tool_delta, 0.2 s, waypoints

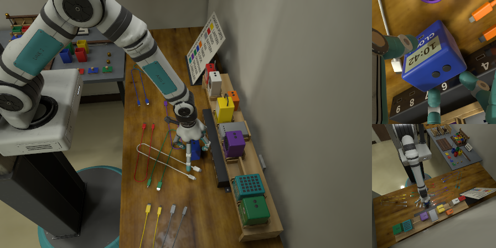R 41 834 564, 17 99 2, 98 -17 13, 70, tips 0 -43 146, 111 -36 131, 25 34 147, -25 35 146, -112 -36 130. Base. Camera 906, 1 78 63, 100 -1 0

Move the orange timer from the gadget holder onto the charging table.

R500506468500500500501t500500500i502500498m500501500r500500500l499500499 B500500500
